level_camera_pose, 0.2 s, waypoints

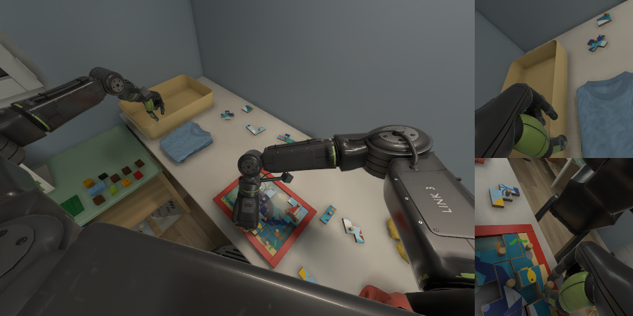R 43 553 135, 0 100 -1, -12 -1 -99, 2, tips 16 34 124, 16 57 126, 7 44 71, -10 40 63, -21 39 57. L -331 439 545, -1 100 -1, -30 -1 -95, 15, tips 15 -26 125, 15 -67 126, 6 -44 74, -10 -40 66, -22 -39 59. Base. Camera 605, 0 81 59, 100 0 0
R511638284500600499488499401002t500500500i500500500m500500500r500500500l500500500 L417610386499600499470499405015t500500500i500500500m500500500r500500500l500500500 B500500500

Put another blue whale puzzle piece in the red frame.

R511640283502600500493500400000t500503499i501496499 Li500499500l501500500
